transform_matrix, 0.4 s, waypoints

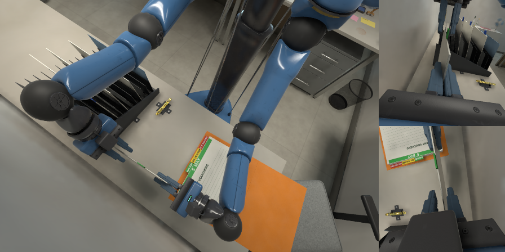R 696 87 267, -12 45 -88, 98 21 -3, 22. L 670 209 224, 20 -96 -18, -98 -21 3, 6. Base. Camera 681 260 760, -34 -19 -92, -69 71 11
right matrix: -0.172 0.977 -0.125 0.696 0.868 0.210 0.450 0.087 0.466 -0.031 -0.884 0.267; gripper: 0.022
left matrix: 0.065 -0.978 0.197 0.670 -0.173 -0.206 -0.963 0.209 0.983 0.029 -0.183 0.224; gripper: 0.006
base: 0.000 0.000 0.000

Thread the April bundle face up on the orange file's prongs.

right matrix: -0.173 0.977 -0.123 0.692 0.867 0.210 0.451 0.103 0.466 -0.029 -0.884 0.236
left matrix: 0.066 -0.978 0.197 0.670 -0.170 -0.206 -0.964 0.209 0.983 0.030 -0.180 0.224; gripper: 0.000
